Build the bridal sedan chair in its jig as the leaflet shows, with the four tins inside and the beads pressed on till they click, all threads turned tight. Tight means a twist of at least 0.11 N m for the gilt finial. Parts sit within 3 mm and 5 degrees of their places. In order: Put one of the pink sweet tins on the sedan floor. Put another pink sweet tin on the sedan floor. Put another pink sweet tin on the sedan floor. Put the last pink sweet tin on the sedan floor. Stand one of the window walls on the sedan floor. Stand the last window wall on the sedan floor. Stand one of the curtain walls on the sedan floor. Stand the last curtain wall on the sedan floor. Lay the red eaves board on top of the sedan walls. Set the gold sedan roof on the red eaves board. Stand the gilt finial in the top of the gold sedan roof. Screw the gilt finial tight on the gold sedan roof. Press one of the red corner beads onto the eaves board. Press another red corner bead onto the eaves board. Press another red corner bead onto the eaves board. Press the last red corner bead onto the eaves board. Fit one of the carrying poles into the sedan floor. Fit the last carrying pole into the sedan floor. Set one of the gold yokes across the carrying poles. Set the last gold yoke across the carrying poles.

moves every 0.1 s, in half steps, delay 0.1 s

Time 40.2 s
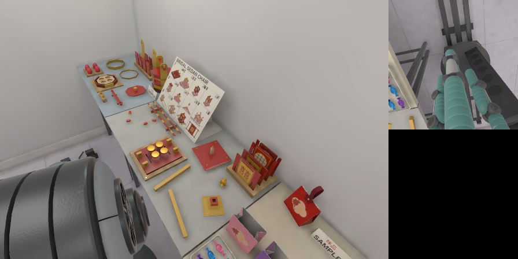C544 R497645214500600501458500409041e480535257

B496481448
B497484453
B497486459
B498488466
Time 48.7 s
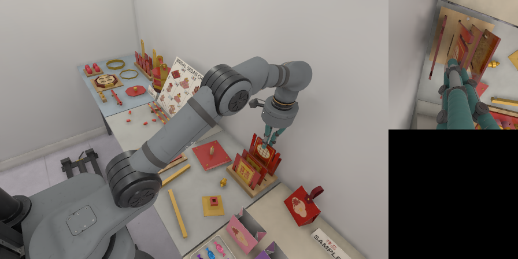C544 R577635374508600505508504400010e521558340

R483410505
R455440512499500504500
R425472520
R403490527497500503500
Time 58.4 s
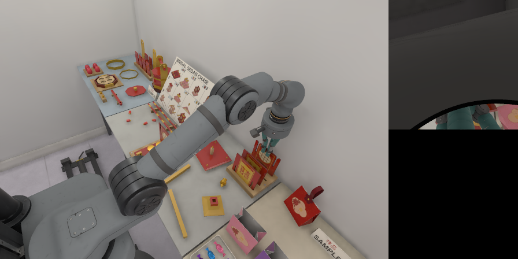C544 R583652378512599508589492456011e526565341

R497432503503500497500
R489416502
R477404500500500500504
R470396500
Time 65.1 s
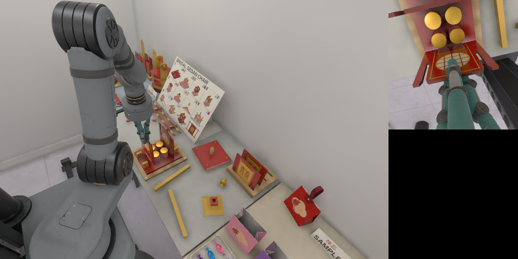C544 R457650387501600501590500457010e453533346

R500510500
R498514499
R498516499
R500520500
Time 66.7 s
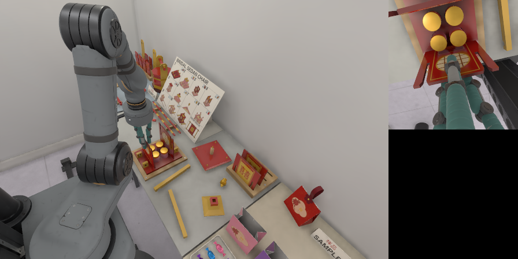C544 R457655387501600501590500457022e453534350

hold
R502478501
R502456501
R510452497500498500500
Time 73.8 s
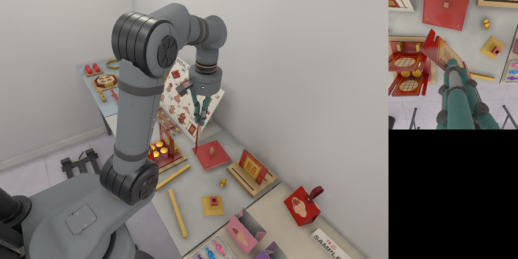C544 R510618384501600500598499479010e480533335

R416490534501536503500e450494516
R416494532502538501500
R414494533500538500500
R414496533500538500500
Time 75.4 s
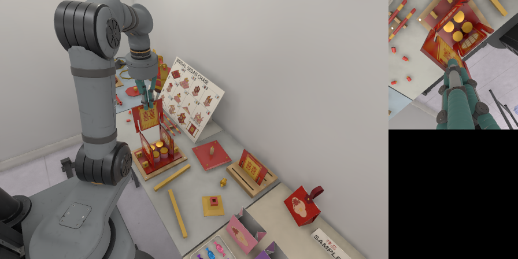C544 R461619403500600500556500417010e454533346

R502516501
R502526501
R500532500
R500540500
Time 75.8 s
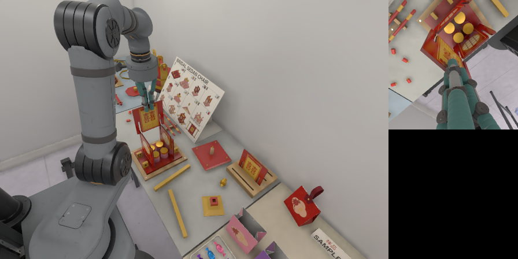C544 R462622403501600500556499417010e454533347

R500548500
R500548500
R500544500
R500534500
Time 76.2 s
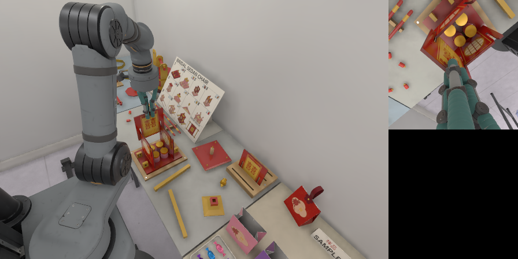C544 R461632403500600499556499417010e454534350

R500528500
R500530500
R500534500
R500542500
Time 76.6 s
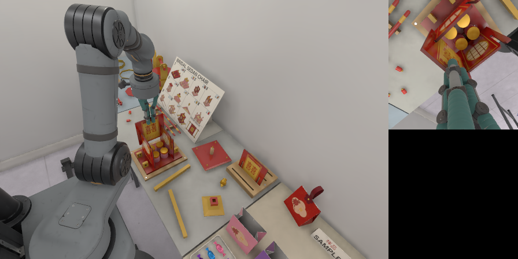C544 R462639404501600500557499417010e454535353

R500546500
R500544500
R500536500
R501528498
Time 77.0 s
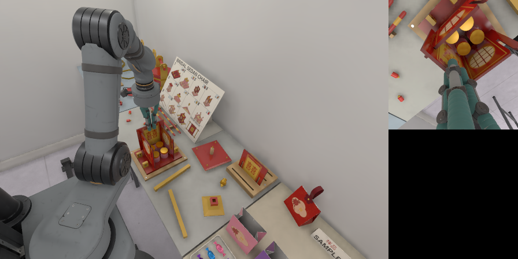C544 R461649404500600500556499417010e455538358

R500518500
R500508500
R500502500
R500500500
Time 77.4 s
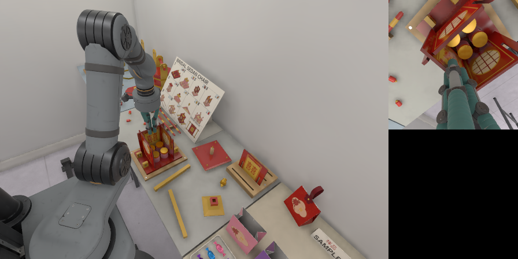C544 R461653403500600500556500417010e455539360

hold
hold
R500500500500498500512
hold
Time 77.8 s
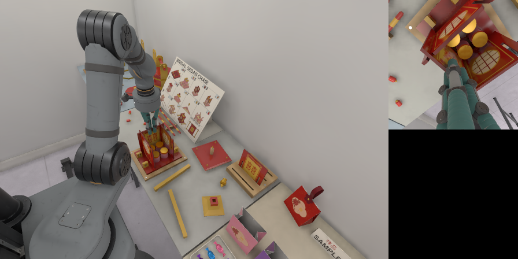C544 R462653403500600500556500417010e455539360

hold
hold
hold
hold
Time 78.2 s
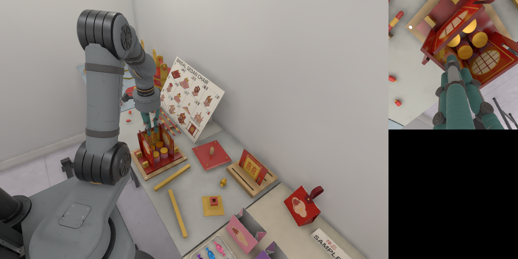C544 R462653403500600500557500418022e455539360

R502478501
R507458498
R527458490500490500500
R550470484500480500500
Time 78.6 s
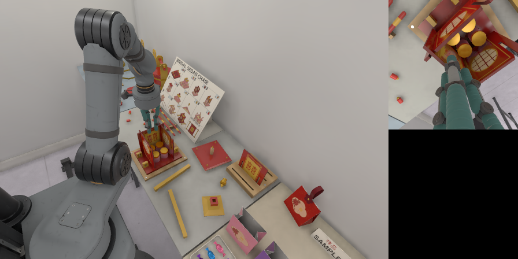C544 R462649403500600500557500418022e455538357

R574480477500470500500
R588484474500464500500
R594486470498462499500
R594488470498462499500
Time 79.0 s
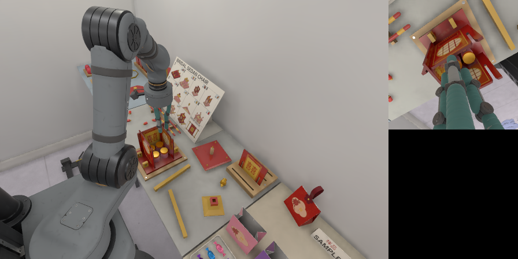C544 R476643399500600501573500431022e464536351

R593490472498460499500
R595492472500460500500
R593494472500462500500
R593496472500462500500
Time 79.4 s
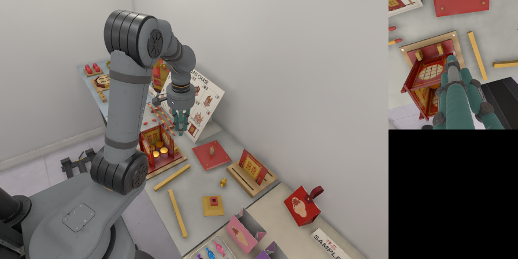C544 R496641393500600500589500455022e476536347

R593498472498460499500
R593500472499460497500
R593500472501462498500
R594500470500462500500
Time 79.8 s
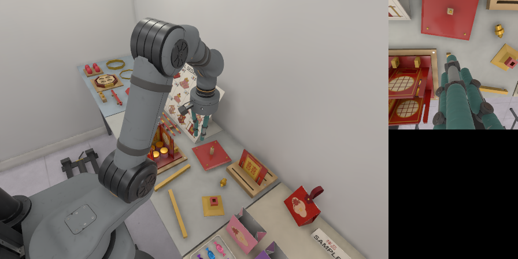C544 R517640386500600500598500482022e488538343

R594502470500462500500
R593504472501460498500
R593506472501460498500
R593506472501462498500
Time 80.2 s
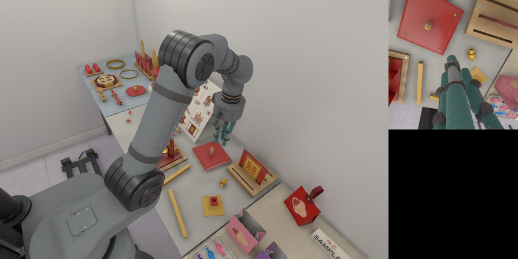C544 R537641380499600500599501511022e501542340

R593510472501462498500
R593514472501462498500
R590516473500462500500
R583518474500466500500
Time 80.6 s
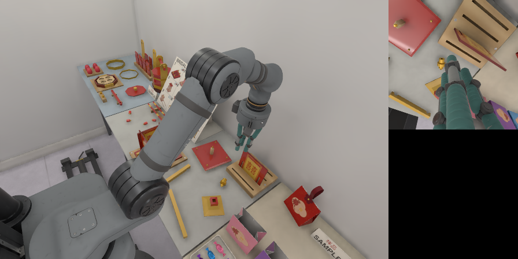C544 R557643374500600500592500539022e514550338

R562524482501474498500
R536526489501484498500
R514516496
R504506501
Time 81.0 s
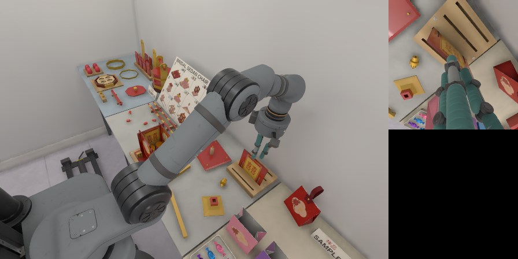C544 R570648370499600500583501556022e524558337

hold
hold
R500516500501500498500
R499534502
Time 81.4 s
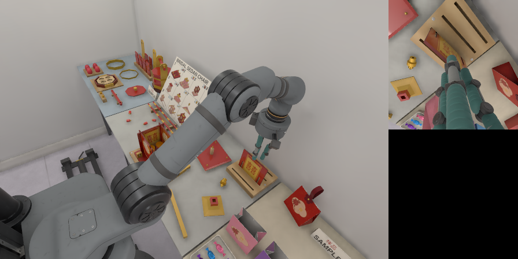C544 R571649370500600500583500556022e525559337

R497540501
R500536500
R500520500
hold
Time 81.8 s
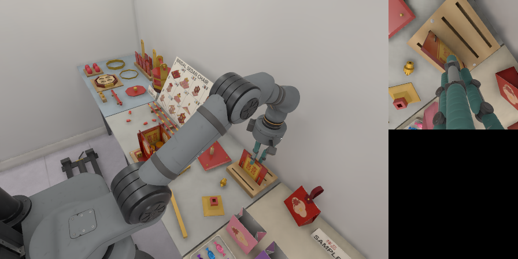C544 R570657370500600500583500556022e526561338

R500500500
R500500500498500499484
hold
hold
hold
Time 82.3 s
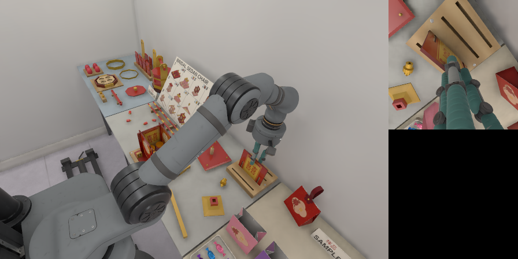C544 R570657370500600499583500556018e526561338

hold
hold
R500500500
R500500500500500500504
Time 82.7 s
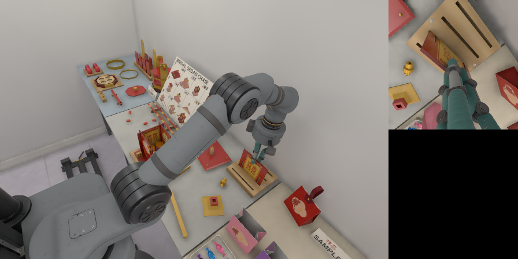C544 R570657370500600499583500556010e526561338

hold
hold
hold
hold
R500480500
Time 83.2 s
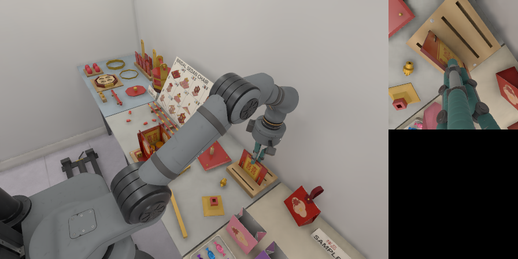C544 R570657370500600499583500556010e526561338

R497460501
R485450501500506500500
R469450504500514500500
R446450508500526500500
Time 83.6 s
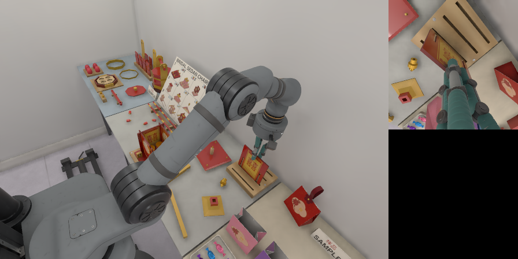C544 R568649370501600500584500554010e523558337

R428448511500534500500
R419446512499536502500
R419446512499536502500
R420450510499538502500
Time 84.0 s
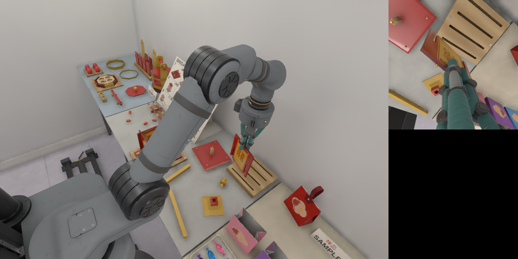C544 R553637372501600500595499532010e512547336

R419454512499538502500
R418458511499538502500
R419462512499538502500
R419466512499538502500
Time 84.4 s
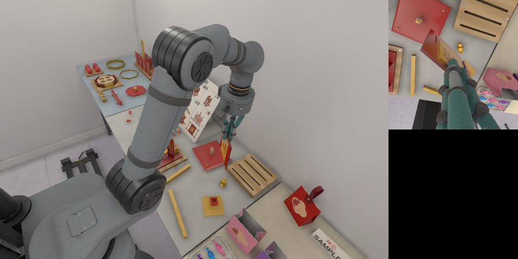C544 R536628375501600500600499504010e498538334

R419468512499538502500
R419472512499538502500
R421476512499538502500
R422482510499538502500
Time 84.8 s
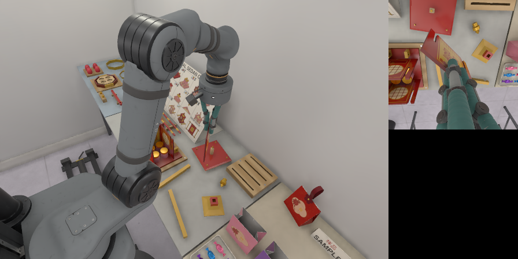C544 R519621377501600500597499476010e485533332

R419484512499538502500
R419486512499538502500
R419488512499538502500e446492498
R419488512501538503500
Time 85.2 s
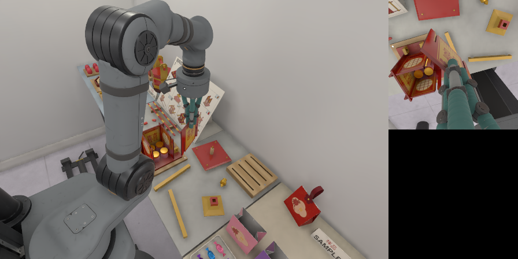C544 R502618380501600499586499450010e474531330

R419488514500538500500
R421488512500538500500
R424490511499536502500
R433494508499530502500
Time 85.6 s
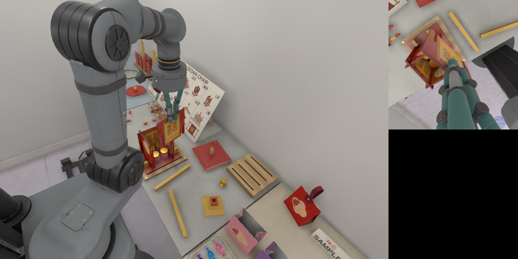C544 R484615383501600500569499427010e463529329

R449500507500524500500
R471516504500516500500
R487528502
R497522501
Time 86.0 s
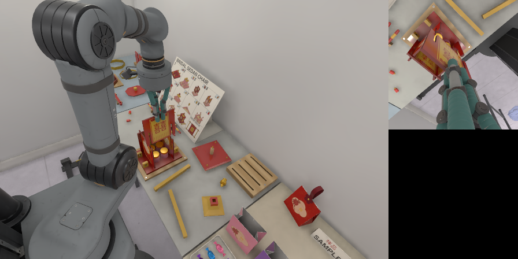C544 R475617384501600499557499418010e457529329

hold
hold
hold
R502508501501500503500
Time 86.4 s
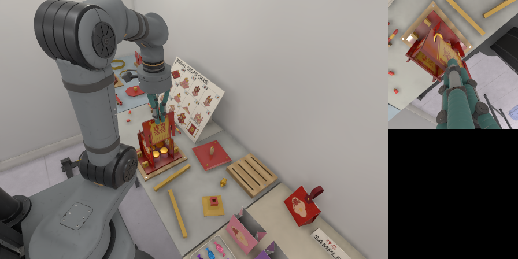C544 R475619384500600499557499418010e457529330

R502516501
R502526501
R500532500
R498540499
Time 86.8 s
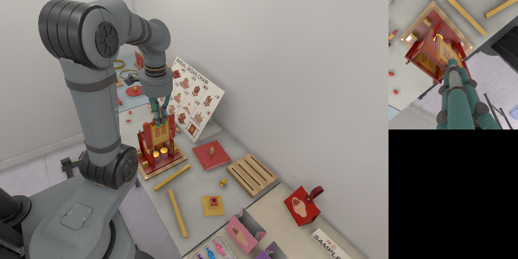C544 R475623384499600500557500418010e458529331

R500546500
R500548500
R500544500
R500534500
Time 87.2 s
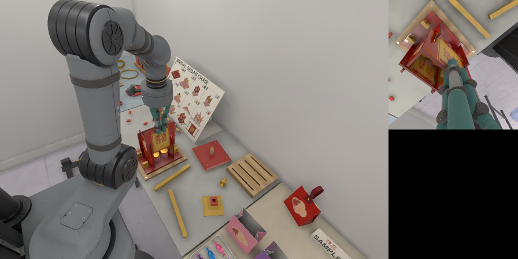C544 R475633384499600500557500418010e459530335

R500528500
R500528500
R500534500
R500542500
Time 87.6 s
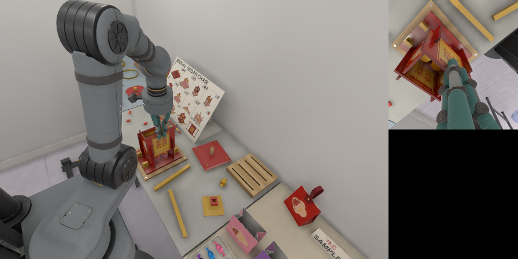C544 R475640384499600500557500418010e460531338

R500546500
R500544500
R500536500
R500526500
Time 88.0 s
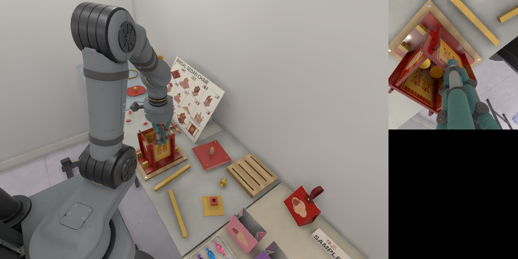C544 R475650384499600500557500418010e462533345

R500518500
hold
R500502500
hold
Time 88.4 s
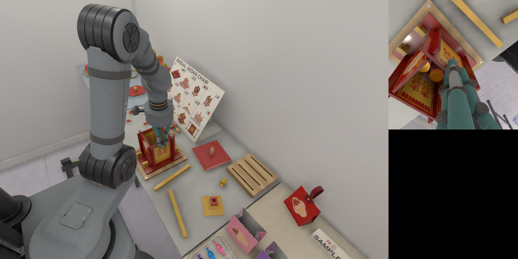C544 R475653384499600500557500418010e463534348

hold
R500500500500502500512
hold
R500500500500500500500
hold
